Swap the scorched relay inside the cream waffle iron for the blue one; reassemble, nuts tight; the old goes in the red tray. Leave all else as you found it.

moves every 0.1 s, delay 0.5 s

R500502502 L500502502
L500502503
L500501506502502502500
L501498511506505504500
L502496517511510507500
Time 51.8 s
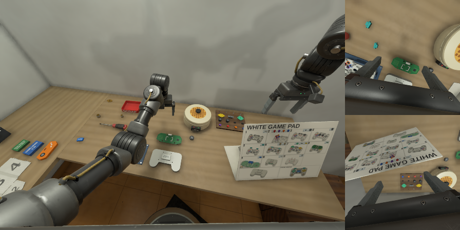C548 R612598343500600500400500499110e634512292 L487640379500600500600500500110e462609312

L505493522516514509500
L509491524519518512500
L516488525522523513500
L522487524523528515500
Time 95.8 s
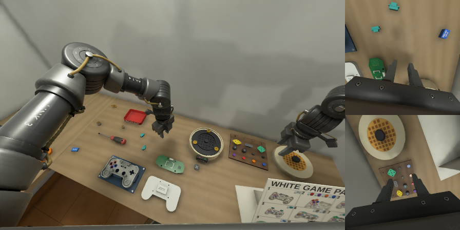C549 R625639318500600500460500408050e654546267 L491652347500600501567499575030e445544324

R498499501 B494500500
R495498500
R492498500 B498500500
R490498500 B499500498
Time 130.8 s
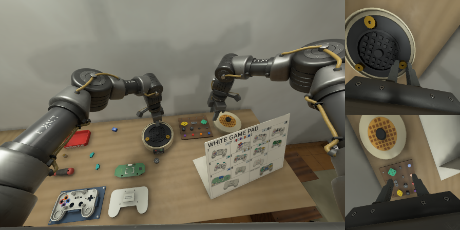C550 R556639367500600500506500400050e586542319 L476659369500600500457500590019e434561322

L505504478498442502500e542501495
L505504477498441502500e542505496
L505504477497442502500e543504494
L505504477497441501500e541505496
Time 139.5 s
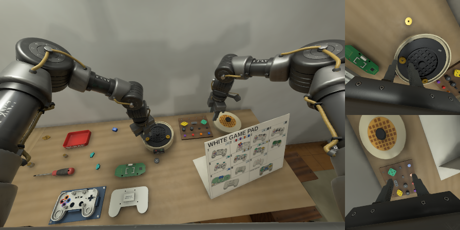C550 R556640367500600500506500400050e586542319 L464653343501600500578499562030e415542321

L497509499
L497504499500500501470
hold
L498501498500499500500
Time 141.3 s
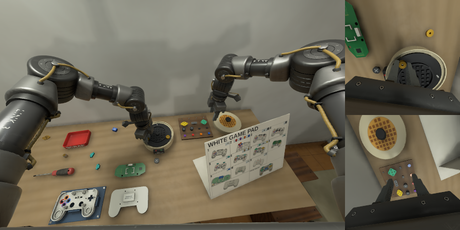C550 R556640367500600500506500400050e586542319 L464659343500600500514500599020e413553321

L498501498500436500500
L498501498500436501500
L498501498500436501500e526505505
L498501498500435500500
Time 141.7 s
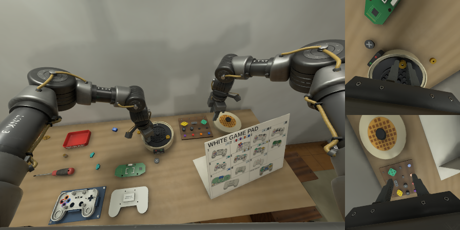C550 R556640367500600500506500400050e586542319 L464659343500600500432500573020e409559320

L499501498500435501500e525498505
L499501498500435501500e526502505
L499501498500436500500e526497506
L499501498500436500500
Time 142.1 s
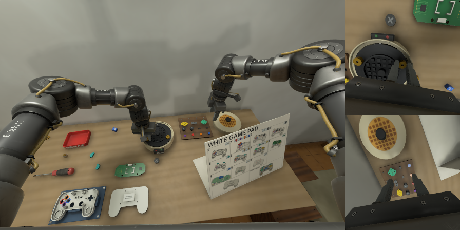C550 R556640367500600500506500400050e586542319 L464659343500600500400500493020e407566319

L499501498500436500500e524499505
L499502498500435500500e524499505
L499502498500435500500e526497506
L499502498500435500500e522502504
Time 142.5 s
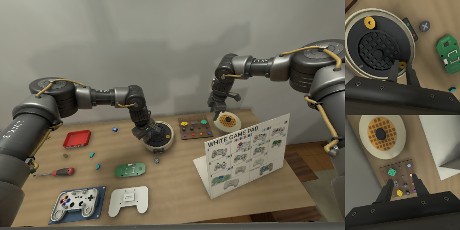C550 R556639367500600500506500400050e586542319 L464659343500600500443500418020e407566319

L499502498500435500500e522501504
L499502498500440500510
L499502498500461500509
L499502498500484499500
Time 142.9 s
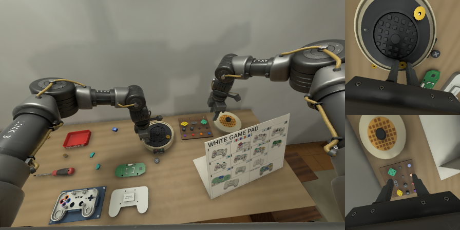C550 R556640367500600500506500400050e586542319 L464659343500600500527500404020e408566319

hold
hold
hold
hold
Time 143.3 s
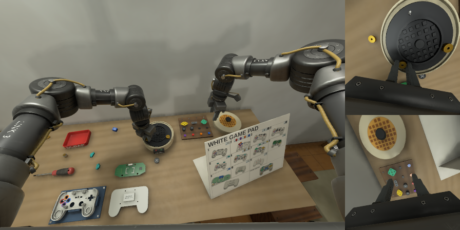C550 R556639367500600500506500400050e586542319 L464659343500600500591500459019e407566319

hold
L498501498500525501500e528491507
L498501498500549501500
L498500499500563500500
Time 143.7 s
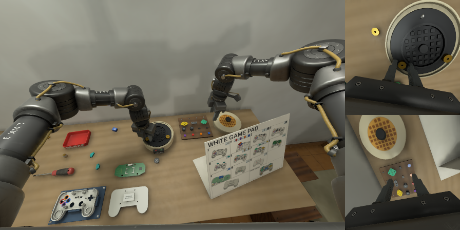C550 R556639367500600500506500400050e586542319 L464659343501600500596499472029e406568319

L498501498500564500500e530486508
L498501499500565500500
L498501498500565500500
L498501498500564500500e531486506
L497500498500565500500
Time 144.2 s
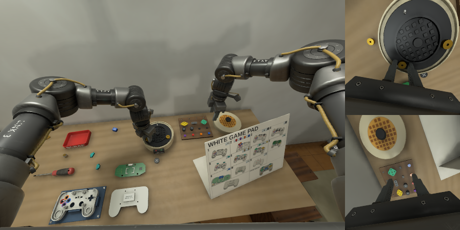C550 R556640367500600500506500400050e586542319 L464659343500600500577500436029e408565319

L497500499500564500500
L498501499500565500500e534487505
L498501499500565500500
L498501498500565500500e530494504
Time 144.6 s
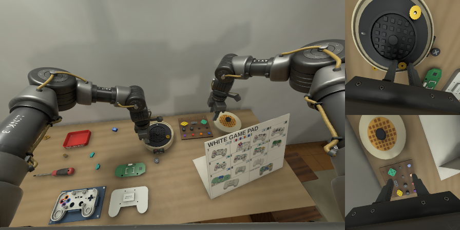C550 R556640367500600500506500400050e586542319 L464659343500600499498499400029e410559320

L498501498500564500500e522503504
L498502498500564500500e520506504
L497502498500564500500e520505504
L497501498500564500500e523503503
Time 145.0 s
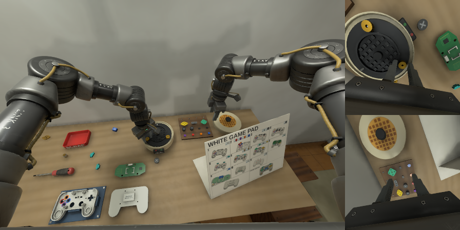C550 R556639367500600500506500400050e586542319 L464659343500600499421499439029e413552321

L498500499500565500500e521503504
L498501499500565500500e520505504
L498501499500564500500e520504504
L498502498500564500500e522502504
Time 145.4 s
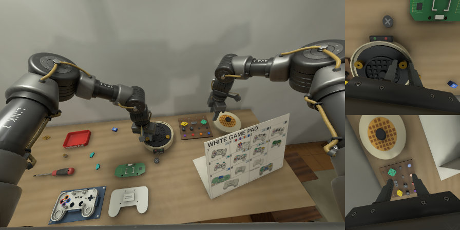C550 R556640367500600500506500400050e586542319 L464659343499600500403500523029e415550321

L498501498500564500500e523504503
L498501499500565500500e522502504
L498501499500565500500e521504504
L498501499500560500471
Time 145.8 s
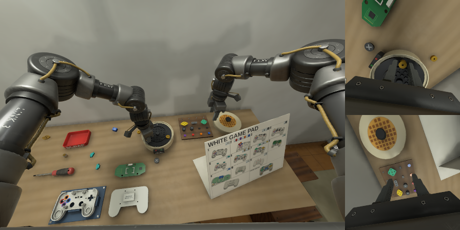C550 R556639367500600500506500400050e586542319 L464659343500600500456500590029e415550321

L498502498500539500500
hold
L498501499500503500500
L498501499500497500500
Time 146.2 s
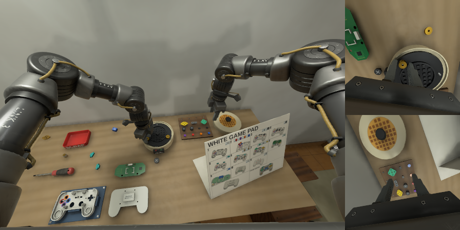C550 R556639367500600500506500400050e586542319 L464659343500600500542500591029e414550321

L498501499500476500500
L498501499500452500500
L498501499500438500500
L498501498500435500500
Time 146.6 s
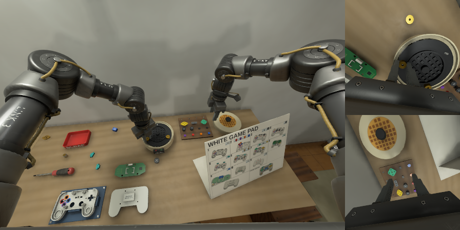C550 R556640367500600500506500400050e586542319 L464659343500600500578500562019e416549322

L498501498500436500500
L498501498500436500500
L498501498500436500500
L498501497500435500500e519516503
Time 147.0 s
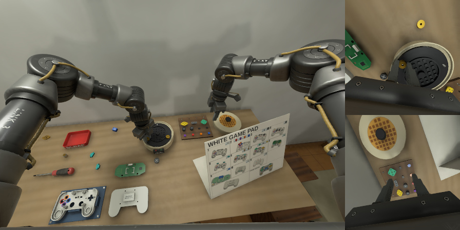C550 R556640367500600500506500400050e586542319 L464659343500600500546500589019e414551321

L498501497500435501500
L498501497500436500500
L498501497500435500500
L498501497500436500500e523505504
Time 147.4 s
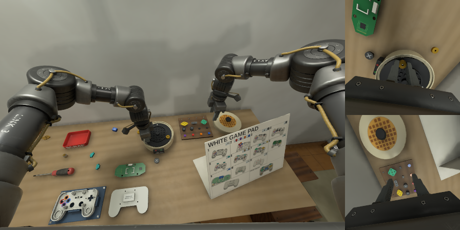C550 R556640367500600500506500400050e586542319 L464659343500600500461500592019e410558320

L499501497500435500500e525500505
L499501497500436500500e527498506
L499501497500436500500e525502505
L499501497499436500500e525500505
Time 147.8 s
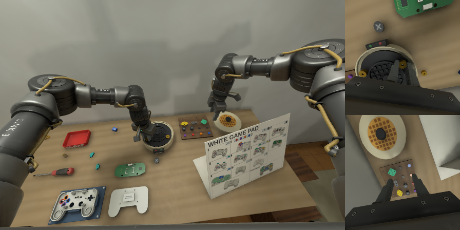C550 R556639367500600500506500400050e586542319 L464659343500600500404500527019e408564319

L499501497500435500500e524501505
L499501497500435500500e524500505
L499501497500435500500e524500505
L499501498500436500500e524499505
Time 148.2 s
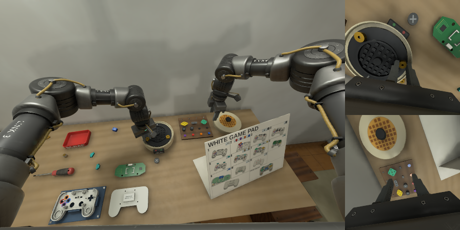C550 R556640367500600500506500400050e586542319 L464659343499600500418500442019e407566319

L499501498500436500500e524501505
L499501498500435500500e524501505
L499501498500436500500e524500505
L499501498500440500510e524500505
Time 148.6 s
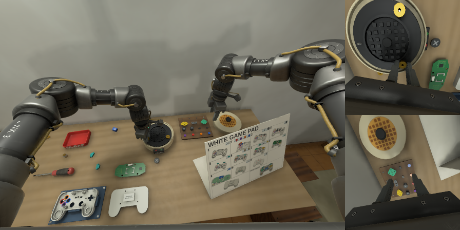C550 R556640367500600500506500400050e586542319 L464659343500600500493500400019e408566319

L499502498500461500509
hold
hold
hold
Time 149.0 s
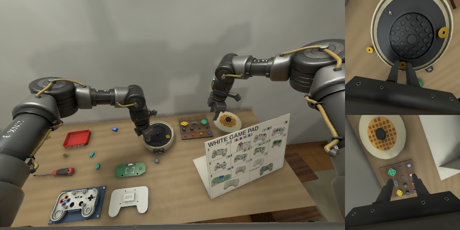C550 R556639367500600500506500400050e586542319 L464659343500600500574500432019e407565319

hold
hold
hold
hold
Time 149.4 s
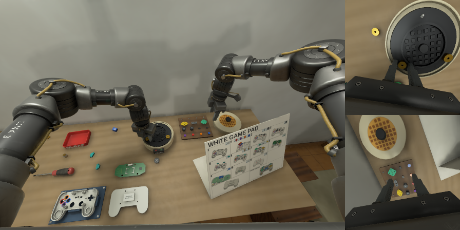C550 R556639367500600500506500400050e586542319 L464659343500600499596500472028e407566319

L498500498500524500500
L498500498500549500500e527487507
L499501499500563500500
L499501499501565500500
L498501499500565500500e532484507
L497501498500564500500
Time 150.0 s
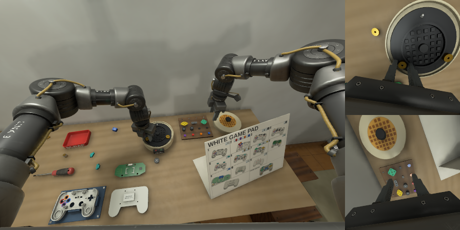C550 R556639367500600500506500400050e586542319 L464659343500600499595500470028e407566319

L498500499500565500500
L498501498500565500500
L498501498500565500500e534485506
L497501499500564500500
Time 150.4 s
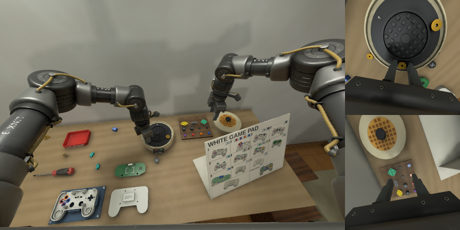C550 R556639367500600500506500400050e586542319 L464659343500600500540500408028e409561320

L497501499500565500500e527495505
L498501498500564500500e522503504
L498501498500564500500
L497501498500565500500e523504503
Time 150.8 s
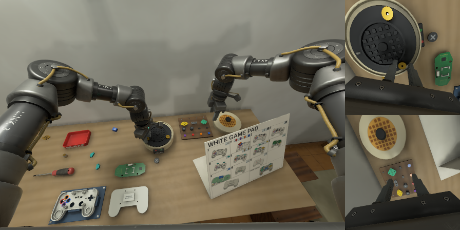C550 R556640367500600500506500400050e586542319 L464659343500600499454499411028e412554321

L498501499500565500500e520506504
L498502498500564500500e519506504
L498501499501564500500e521505503
L498501499500564500500
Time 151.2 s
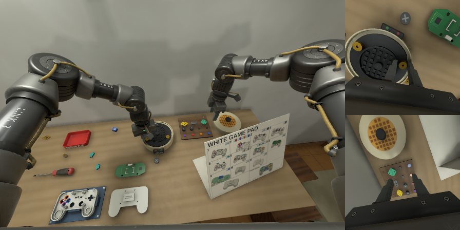C550 R556640367500600500506500400050e586542319 L464659343500600500402499479028e414550321

L498501498500565500500e522504503
L498501499500565500500e520504504
L497501498500564500500e519506503
L497501499500564500500e521504504
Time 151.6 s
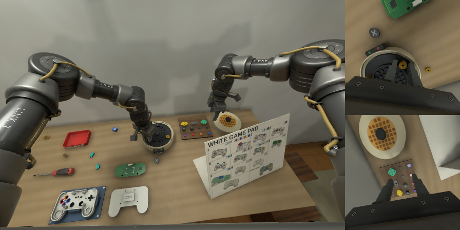C550 R556640367500600500506500400050e586542319 L464659343500600500422500563028e415550321

L498501498500565500500
L498502498500560500472
L499502498500539500500
hold
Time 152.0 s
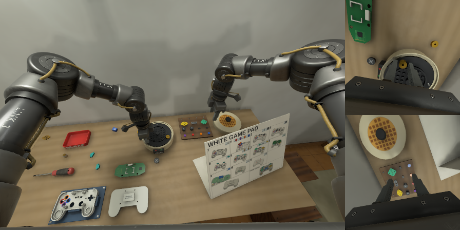C550 R556639367500600500506500400050e586542319 L464659343500600500500500600028e414550321

L498500499500503500500
L498500499500497500500
L498500499500476500500
L498500499501453500500
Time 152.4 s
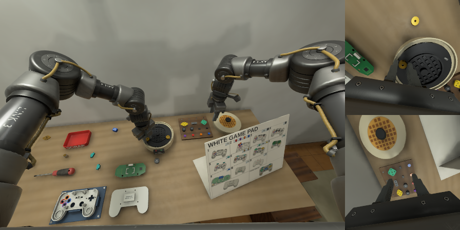C550 R556640367500600500506500400050e586542319 L464660343500600500575500567020e416549321

L498500499501439500500
L498501498500436500500
L498501498500435500500
L498501498500435500500
